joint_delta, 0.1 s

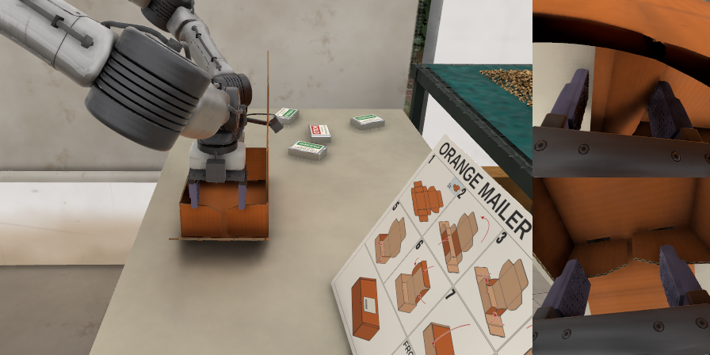R joints 62 30 -103 101 60 -70 -2, 414 -101 83, -2 0 -100, 99 -14 -2, 74. L joints 56 28 -98 89 59 -67 62, 454 116 40, 0 -1 -100, -13 -99 1, 63. Torso joints 487. Base. Camera 390 -912 539, 12 88 -46, 99 -13 1

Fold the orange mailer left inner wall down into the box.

R492498494488482510501498 L501509501503502500494460 T499
